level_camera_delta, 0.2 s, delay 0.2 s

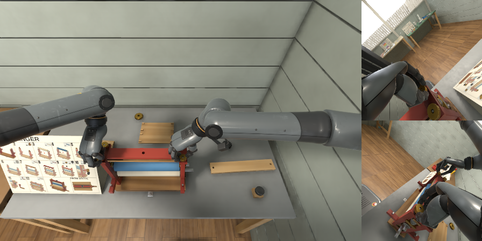R 9 564 298, 2 100 0, -99 2 -15, 14, tips 15 31 122, 25 65 124, 6 60 123, -13 41 63. L -297 563 297, 1 100 0, 17 0 99, 15, tips 18 -32 123, 25 -62 124, 6 -64 124, -14 -42 56. Base. Head 0 50. Camera 850, 0 77 63, 100 0 0

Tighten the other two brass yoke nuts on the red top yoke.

R498500495501582501486t505522493i499487496m500492497r500501496 L501500498500502501486t499479492i499507498m500512495r500500501 B500500500
